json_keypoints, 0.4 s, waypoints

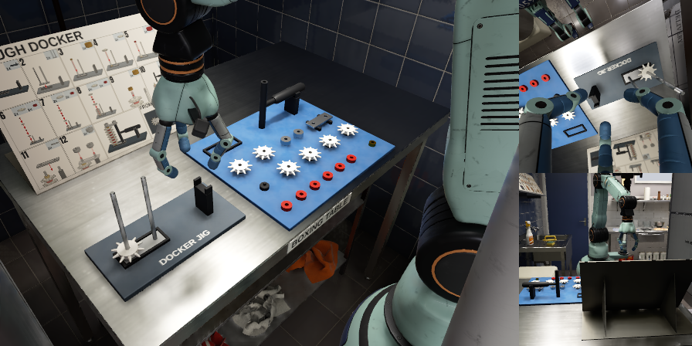R 380 104 204, 1 0 -100, 85 52 1, 58, tips 0 -37 147, 32 19 147, -32 18 147. Base. Camera -13 423 598, 47 -60 -65, -76 -64 4
{"arm": {"points": [379.3, 103.5, 323.6, 346.6, 83.2, 203.4, 413.4, 124.0, 203.9], "thumb": [0.0, -36.7, 146.7], "index": [32.3, 18.7, 146.6], "middle": [-32.3, 18.4, 146.7]}, "base": [0.0, 0.0, 0.000]}

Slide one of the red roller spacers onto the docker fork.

{"arm": {"points": [326.6, -17.8, 255.4, 293.4, -39.1, 135.5, 360.2, 1.6, 135.3], "thumb": [0.0, -36.0, 147.0], "index": [32.4, 18.7, 146.5], "middle": [-31.6, 17.8, 147.2]}, "base": [-0.1, 0.1, 0.000]}
